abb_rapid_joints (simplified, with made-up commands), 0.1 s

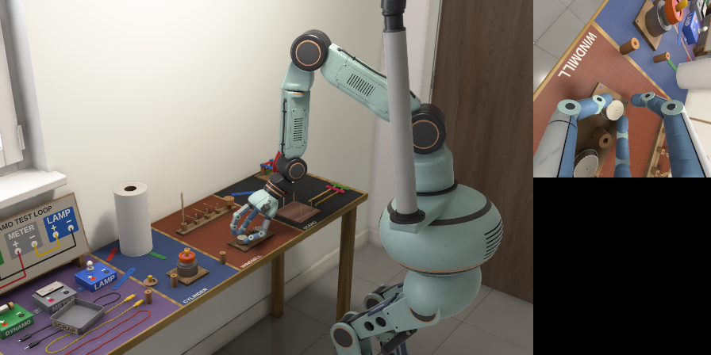R joints -25 44 126 -36 -38 54, 361 315 40, 28 60 -75, 94 -1 34, 33, tips 0 -25 147, 20 12 146, -22 13 146. Torso joints 219. Camera -777 1593 1021, 57 -70 -42, -77 -63 0
MoveAbsJ [-25.4,44.1,126.0,-36.4,-38.1,54.2], v10, fine, tool0;
g_MoveTo 32.8;
Set_thumb [0.0,-24.9,146.8];
Set_index [20.1,11.5,145.7];
Set_middle [-21.6,12.9,146.5];
Set_torso [218.7];

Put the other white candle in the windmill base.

MoveAbsJ [-25.4,44.8,125.7,-36.1,-38.4,53.7], v50, fine, tool0;
g_MoveTo 30.9;
Set_thumb [0.0,-23.6,146.3];
Set_index [20.2,11.7,145.7];
Set_middle [-20.6,12.9,146.5];
